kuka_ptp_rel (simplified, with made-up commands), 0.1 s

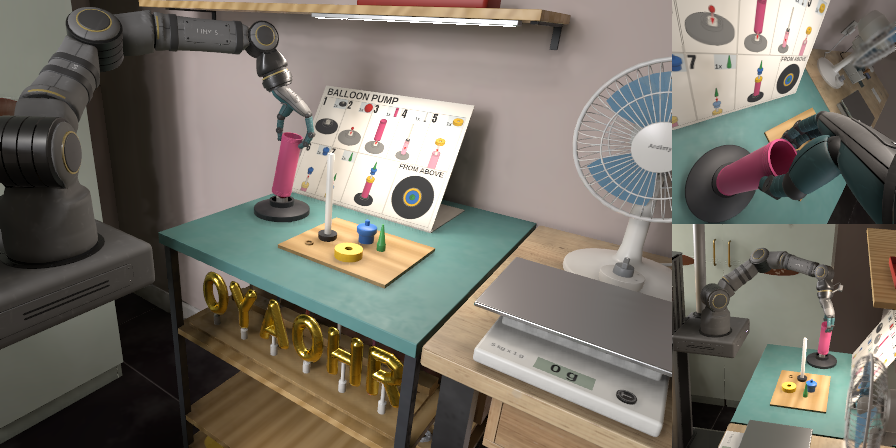R joints 139 -52 104 76 33 68 44, 558 -79 1057, -7 18 -98, 32 -93 -20, 40, tips 13 13 104, 18 65 105, 4 66 105. Torso joints 580. Base. Camera -267 -778 1300, 76 53 -38, 58 -81 5

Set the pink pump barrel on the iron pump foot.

PTP_REL {A1 -0.02, A2 0.01, A3 -0.01, A4 0.09, A5 0.01, A6 -0.07, A7 -0.04}
GRIP(24.1)
